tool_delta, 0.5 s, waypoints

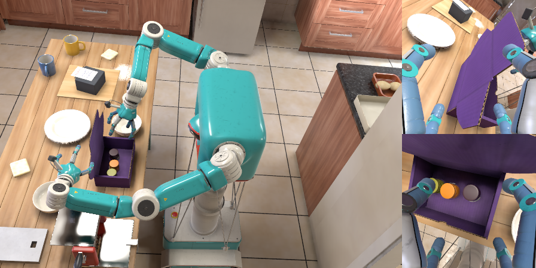R -218 1256 1060, -33 89 -30, 48 43 77, 105, tips 0 -60 124, 59 0 124, 0 59 123, -59 0 123. L -350 1201 843, 3 36 93, 22 -91 34, 106, tips 0 60 123, 60 0 123, 0 -60 123, -60 0 123. Base. Camera 2329, 8 76 64, 99 -11 0

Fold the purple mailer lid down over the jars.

R544503426527476481501t500500500i501500500m500501500r499500500 L501499501501500501501t500500500i501500500m500499500r499500500 B500500500
